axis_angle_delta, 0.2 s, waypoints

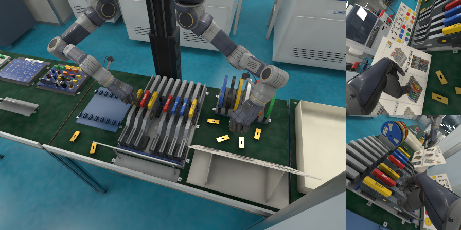R 393 -10 975, 2 3 -100, -2 100 3, 22, tips 15 28 124, 23 65 125, 6 65 125, -10 41 65, -22 39 59. L 439 503 1003, 12 12 -99, -71 70 0, 17, tips 15 -24 124, 15 -69 125, 6 -43 74, -10 -40 66, -22 -39 60. Base. Camera 927 424 1716, -55 -23 -80, -29 95 -7

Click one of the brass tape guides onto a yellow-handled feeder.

right position: 0.0 0.0 0.0; gripper: 3.6; thumb: -0.1 -1.6 0.3; index: -0.2 2.0 0.3; middle: -0.1 -1.5 -1.4; ring: 0.0 0.0 0.0; little: 0.0 0.0 0.0
left position: 0.0 0.0 0.0; gripper: 1.8; thumb: 0.0 0.0 0.0; index: 0.0 0.0 0.0; middle: 0.0 0.0 -0.1; ring: 0.0 0.0 0.0; little: 0.0 0.0 -0.1
base: 0.0 0.0 0.0
